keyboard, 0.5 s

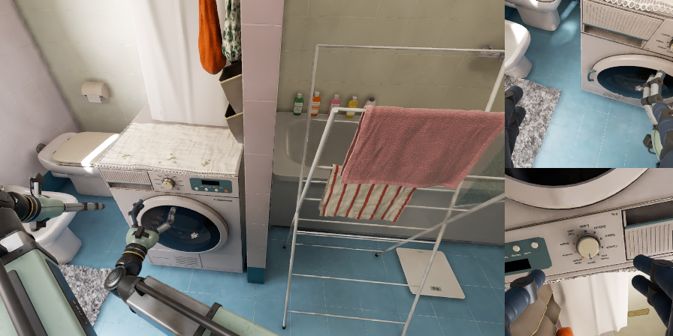R -314 665 542, 10 0 100, -99 -13 10, 89, tips 0 -54 146, 12 53 147, -12 53 147. L -494 555 446, -7 79 61, 99 -2 14, 126, tips 0 75 145, 12 -74 147, -12 -74 147. Camera 1327, 0 67 74, 100 0 0

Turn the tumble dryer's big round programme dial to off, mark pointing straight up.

esc
